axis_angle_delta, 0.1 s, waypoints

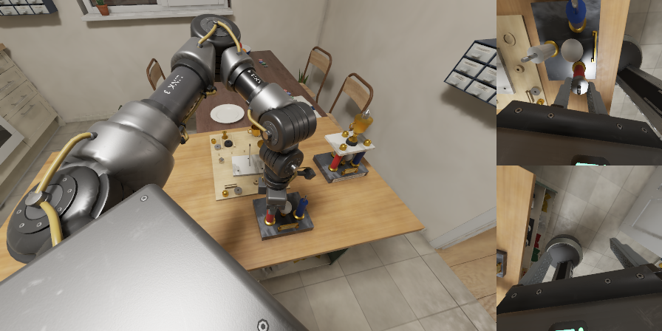R 527 -352 265, 0 0 -100, 0 -100 0, 110. L 380 190 135, 0 0 -100, -80 -60 0, 29. Base. Head 41 48. Camera 110 51 637, 51 44 -74, 65 -76 0

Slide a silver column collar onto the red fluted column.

right position: 0.0 0.0 0.0
left position: 0.1 0.0 -0.2; rotation: -0.26 -0.85 0.45 0.1; gripper: 2.2
base: 0.0 0.0 0.0
head: -0.3 -0.1
